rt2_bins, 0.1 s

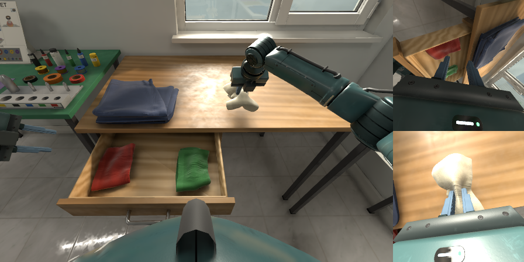R 670 -173 871, 49 -2 -87, -1 -100 2, 17. L 430 424 861, 51 -41 -76, 77 -18 62, 41. Base. Head 0 46. Camera 110 0 1228, 70 0 -72, 0 -100 0

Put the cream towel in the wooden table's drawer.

0 128 128 128 128 128 128 235 128 128 128 128 128 128 161 128 128 128 128 128
